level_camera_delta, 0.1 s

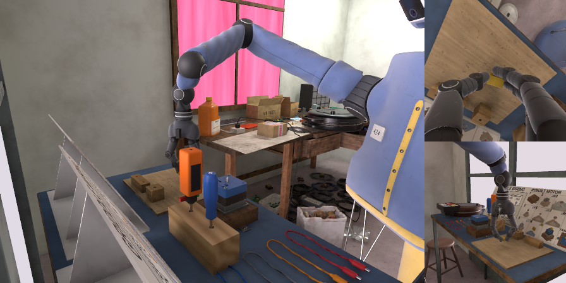R -99 338 891, -1 100 0, 94 1 -34, 16, tips 0 -23 176, 15 3 175, -15 29 178. Base. Camera 401, 0 26 97, 100 0 0

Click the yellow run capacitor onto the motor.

R501498502496518501485t500507498i500500499m500489497 B500500500
